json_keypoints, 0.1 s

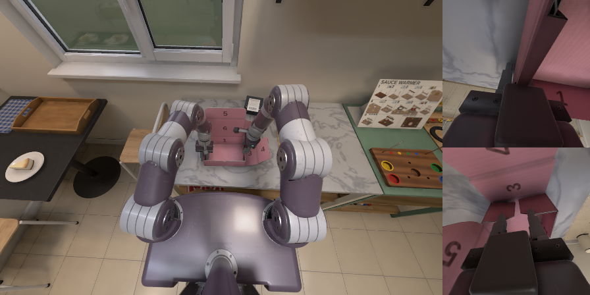R 462 -121 87, 3 17 -98, -100 0 -3, 47. L 419 111 19, -31 5 -95, -1 -100 -4, 20. Base. Camera 4 1 860, 51 2 -86, 3 -100 0
{"right": {"points": [459.0, -141.7, 205.4, 495.5, -120.9, 88.2, 428.9, -120.8, 86.4]}, "left": {"points": [455.7, 105.4, 133.5, 418.3, 90.9, 18.6, 418.8, 131.0, 20.4]}, "base": [0.0, 0.0, 0.000]}

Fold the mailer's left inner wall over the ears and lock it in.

{"right": {"points": [460.0, -141.2, 199.8, 496.4, -120.7, 82.3, 428.5, -120.4, 80.9]}, "left": {"points": [457.5, 107.0, 118.4, 411.5, 88.0, 6.3, 412.3, 138.4, 8.8]}, "base": [-0.1, -0.1, 0.000]}
